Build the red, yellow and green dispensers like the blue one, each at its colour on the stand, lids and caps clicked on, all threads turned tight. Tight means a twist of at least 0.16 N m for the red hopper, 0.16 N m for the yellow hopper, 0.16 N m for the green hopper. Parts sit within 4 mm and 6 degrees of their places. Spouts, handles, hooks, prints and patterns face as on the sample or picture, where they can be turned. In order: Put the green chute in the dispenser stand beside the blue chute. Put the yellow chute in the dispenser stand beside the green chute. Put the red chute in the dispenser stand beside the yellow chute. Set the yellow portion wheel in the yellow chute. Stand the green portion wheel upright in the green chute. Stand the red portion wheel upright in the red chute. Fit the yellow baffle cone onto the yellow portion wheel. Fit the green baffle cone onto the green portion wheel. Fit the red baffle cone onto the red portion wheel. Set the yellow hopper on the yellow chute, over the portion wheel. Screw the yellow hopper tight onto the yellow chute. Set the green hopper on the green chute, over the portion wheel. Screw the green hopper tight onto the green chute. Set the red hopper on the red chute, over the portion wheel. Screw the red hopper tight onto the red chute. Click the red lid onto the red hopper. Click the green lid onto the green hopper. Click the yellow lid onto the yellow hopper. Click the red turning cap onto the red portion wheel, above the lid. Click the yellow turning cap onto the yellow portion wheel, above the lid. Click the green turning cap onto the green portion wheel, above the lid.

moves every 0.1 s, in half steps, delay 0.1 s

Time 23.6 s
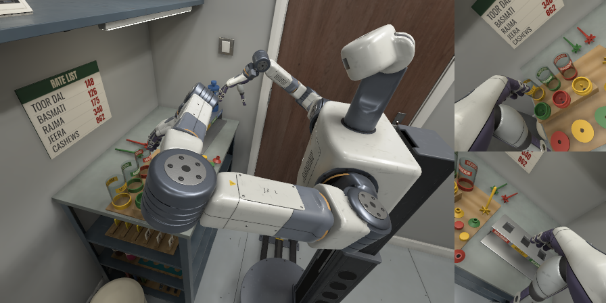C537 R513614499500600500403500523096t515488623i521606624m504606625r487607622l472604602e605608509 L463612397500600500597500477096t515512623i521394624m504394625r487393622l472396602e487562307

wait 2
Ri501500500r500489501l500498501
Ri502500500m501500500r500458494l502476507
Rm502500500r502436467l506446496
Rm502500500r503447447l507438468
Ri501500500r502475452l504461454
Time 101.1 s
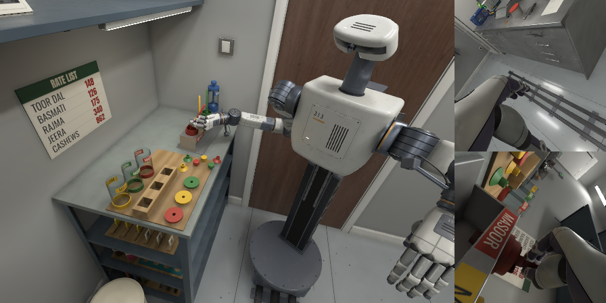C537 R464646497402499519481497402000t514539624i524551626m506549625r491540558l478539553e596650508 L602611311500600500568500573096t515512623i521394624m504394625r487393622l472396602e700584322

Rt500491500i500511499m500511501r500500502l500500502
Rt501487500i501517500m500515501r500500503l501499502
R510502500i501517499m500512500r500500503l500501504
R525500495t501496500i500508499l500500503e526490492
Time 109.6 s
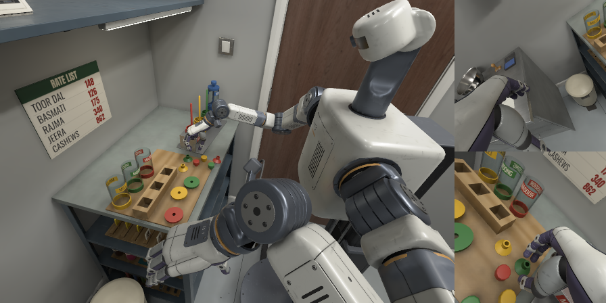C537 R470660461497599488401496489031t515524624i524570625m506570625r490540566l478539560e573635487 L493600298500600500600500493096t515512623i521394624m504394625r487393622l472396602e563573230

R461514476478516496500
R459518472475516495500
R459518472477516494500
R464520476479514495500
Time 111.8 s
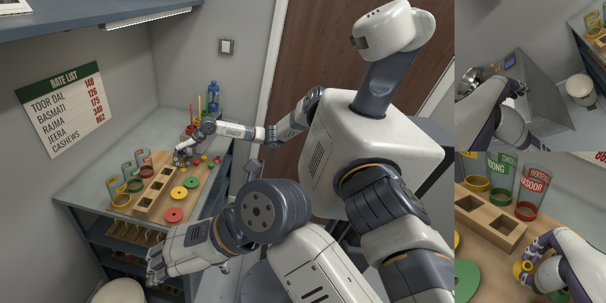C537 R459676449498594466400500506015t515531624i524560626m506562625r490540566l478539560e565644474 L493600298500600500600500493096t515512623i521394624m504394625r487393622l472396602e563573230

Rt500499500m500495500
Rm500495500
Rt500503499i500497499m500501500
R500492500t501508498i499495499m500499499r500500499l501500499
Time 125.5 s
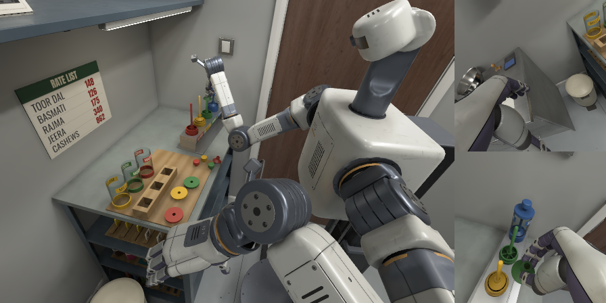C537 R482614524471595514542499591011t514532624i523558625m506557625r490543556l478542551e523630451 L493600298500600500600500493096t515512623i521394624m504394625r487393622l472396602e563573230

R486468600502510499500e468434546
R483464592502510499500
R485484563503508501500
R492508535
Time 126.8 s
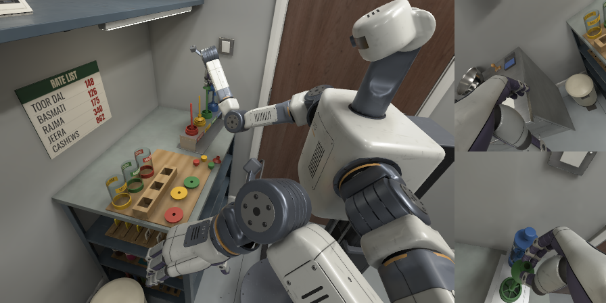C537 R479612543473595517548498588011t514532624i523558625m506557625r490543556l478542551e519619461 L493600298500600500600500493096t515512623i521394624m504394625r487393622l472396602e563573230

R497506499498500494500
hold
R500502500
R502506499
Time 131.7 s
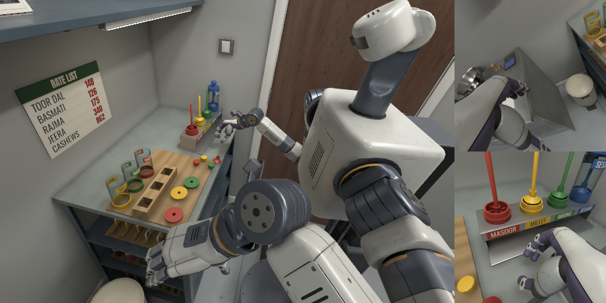C537 R502662486454585474448498585032t515523624i524570625m506571625r490541566l479539560e607656447 L493600298500600500600500493096t515512623i521394624m504394625r487393622l472396602e563573230

R515522441500464510500
R511522446500468510500
R503526459499478506500
R496528473
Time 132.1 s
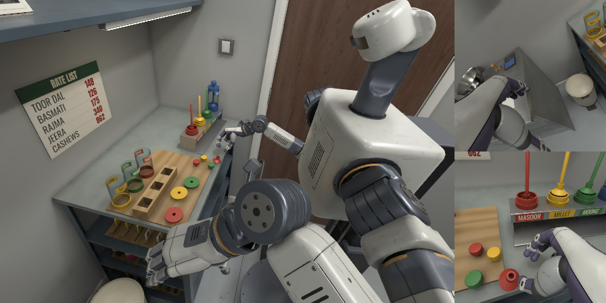C537 R505667474456582464430495571032t515523624i524570625m506571625r490541566l479539560e617652447 L493600298500600500600500493096t515512623i521394624m504394625r487393622l472396602e563573230

R494518487498496501500
hold
hold
hold
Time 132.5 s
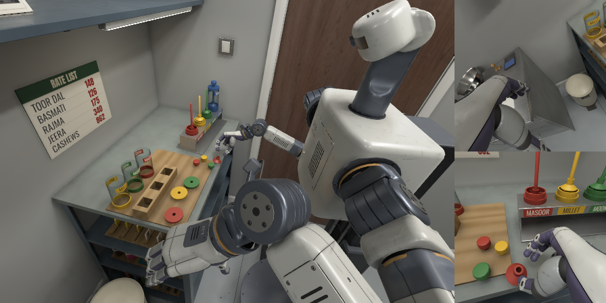C537 R504669473457582462429495570032t515523624i524570625m506571625r490541566l479539560e618653446 L493600298500600500600500493096t515512623i521394624m504394625r487393622l472396602e563573230

R495510496
R490520492
R486526490
R486526490499500498500t500505500i500495500m500495500
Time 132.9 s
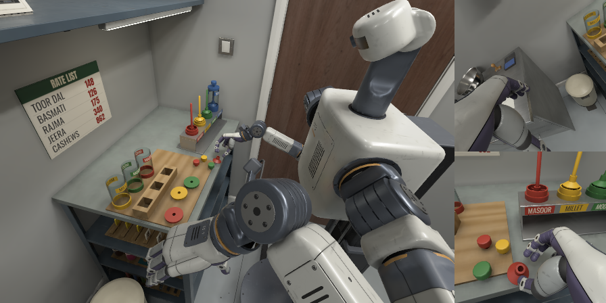C537 R502673471457582462429495570032t515523624i524570625m506571625r490541566l479539560e616653444 L493600298500600500600500493096t515512623i521394624m504394625r487393622l472396602e563573230

R488524489e493504497
R490520490i500495500m500495500e499500503
Rt500504500i500495500m500495500e502498503
R499504498t500504500i500495500m500495500
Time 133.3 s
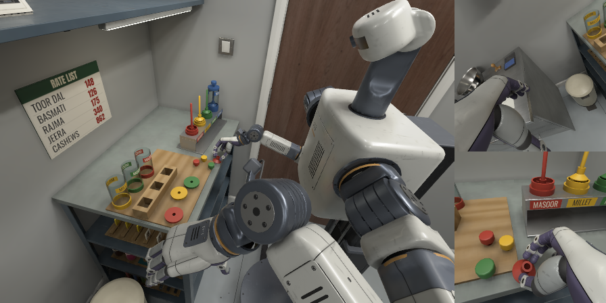C537 R500677470457582462429496570021t515528624i524565625m506565625r490541566l479539560e616654444 L493600298500600500600500493096t515512623i521394624m504394625r487393622l472396602e563573230

Rt500504500i500495500m500495500
Rt500504500i500495500m500495500
Rt500504500i500495500m500494500
Rt500501500i500498500m500499500
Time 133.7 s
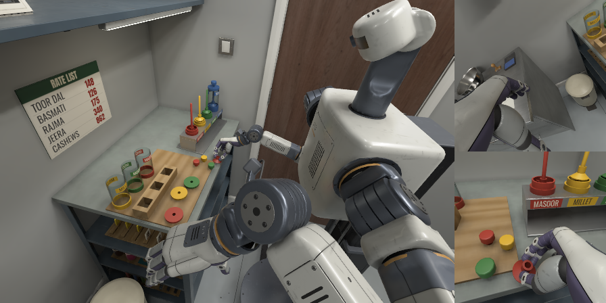C537 R500677470457582462429496570013t515531625i524559626m507560626r490541566l479539560e615654444 L493600298500600500600500493096t515512623i521394624m504394625r487393622l472396602e563573230

Rt500505498i499498499m500498498r500500499l500500499
R500500500t501510497i499497498m499496497r500500497l500500497
R500492500t501513496i499495498m499495497
R500482500t501511497r500500497
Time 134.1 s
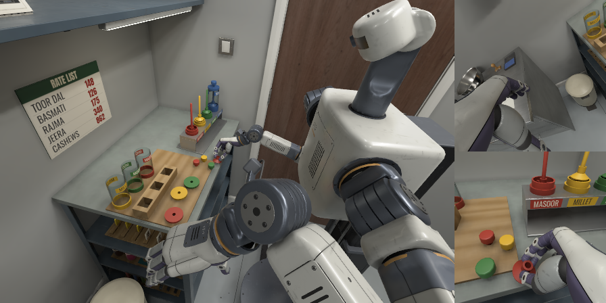C537 R500676470457582462429496570011t515533624i524559625m506560625r490541564l479539557e615654445 L493600298500600500600500493096t515512623i521394624m504394625r487393622l472396602e563573230

R500474500i499494498m500495498r500500497l501501498
R500470500l501501498
R500472500r500500497l501501498
R498480501r499500497l500500498
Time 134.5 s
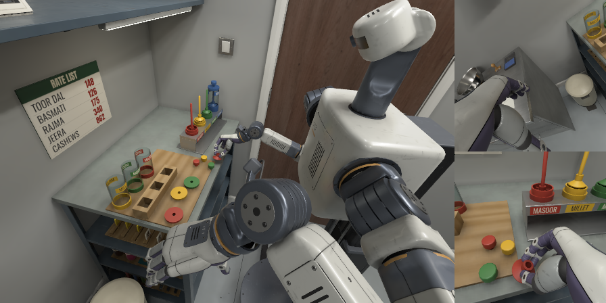C537 R500671470457582462429496570011t515533624i524559625m506559625r491541561l479540555e615654446 L493600298500600500600500493096t515512623i521394624m504394625r487393622l472396602e563573230

R498488501
R500496500r500501497l500500498
hold
hold
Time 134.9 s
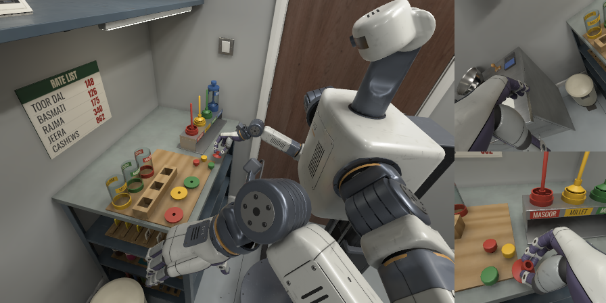C537 R500669470457582462429496570011t515533624i524559625m506559625r490541558l479540553e614654447 L493600298500600500600500493096t515512623i521394624m504394625r487393622l472396602e563573230

R495486506502498499500r499501498l500501499
R485468513503494498500
R473446521507490495500
R465428527509488496500
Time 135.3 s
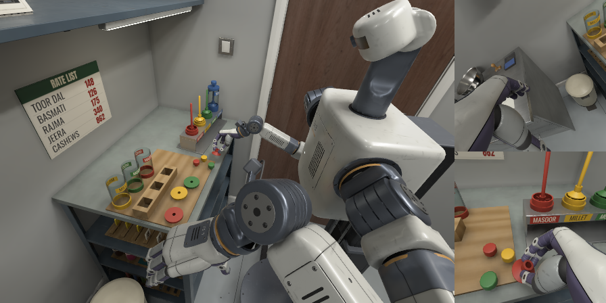C537 R497663472460584462426495567011t515533624i524559625m506559625r490542556l478541552e610653453 L493600298500600500600500493096t515512623i521394624m504394625r487393622l472396602e563573230

R458416531511486495500
R455408533512484492500
R455406533512484492500
R455408533512484492500
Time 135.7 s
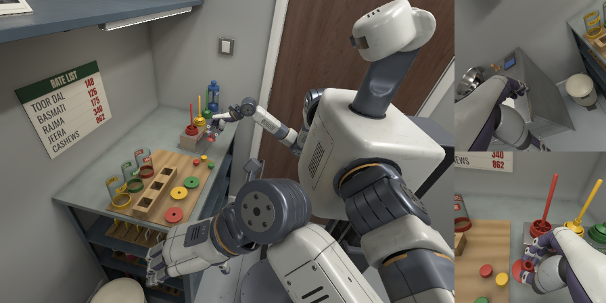C537 R489645479468588466419494559011t515533624i524559625m506559625r490542556l478541552e595647473 L493600298500600500600500493096t515512623i521394624m504394625r487393622l472396602e563573230

R457408532510484493500
R457408532511484495500
R457410532511484495500
R455410533513484494500
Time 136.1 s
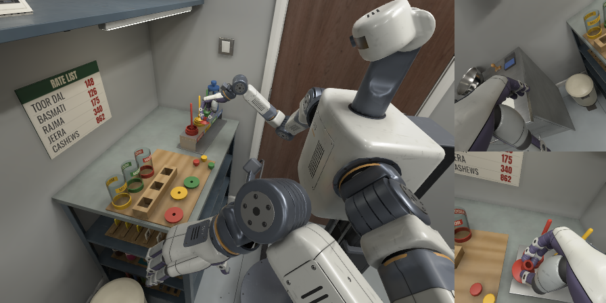C537 R480626486476592470413493548011t515533624i524559625m506559625r490542556l478541552e578634489 L493600298500600500600500493096t515512623i521394624m504394625r487393622l472396602e563573230

R450414537512484492500
R445418540512484492500
R441438545511486495500
R441458545509486496500
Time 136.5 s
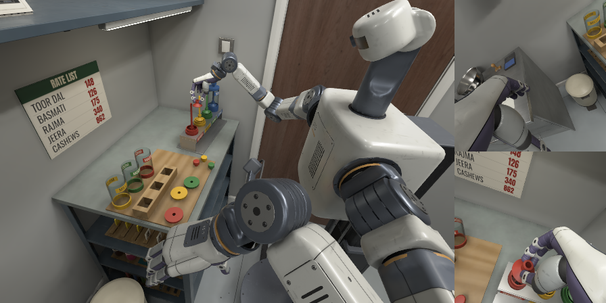C537 R469610494485596475407495537011t515533624i524559625m506559625r490542556l478541552e564617498 L493600298500600500600500493096t515512623i521394624m504394625r487393622l472396602e563573230

R460492530506490498500
R480518514
R497524502
R501514502
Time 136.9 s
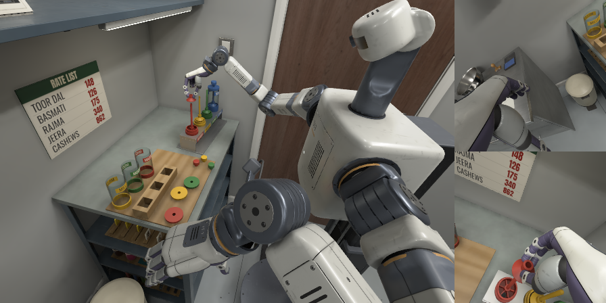C537 R464611499487597477406495533011t515533624i524559625m506559625r490542556l478541552e560614498 L493600298500600500600500493096t515512623i521394624m504394625r487393622l472396602e563573230

R500506500
R499506498
R499504498502500499500
hold
